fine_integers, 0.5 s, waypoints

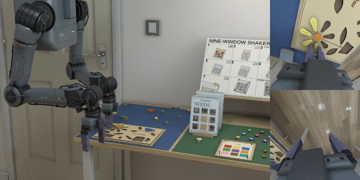R 300 -280 64, 0 0 -100, -34 -94 0, 94. L 260 61 22, 0 0 -100, 9 -100 0, 16. Base. Camera 835 -1777 720, -23 94 -26, 97 23 0
30006,-28010,6429,-30923,5374,12,9400,26044,6051,2180,-31364,-1410,-17,1635,0,0,0

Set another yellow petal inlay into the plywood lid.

30015,-28033,6469,-30924,5374,12,9400,26034,6029,3271,-31351,-1429,-25,2207,0,-4,0
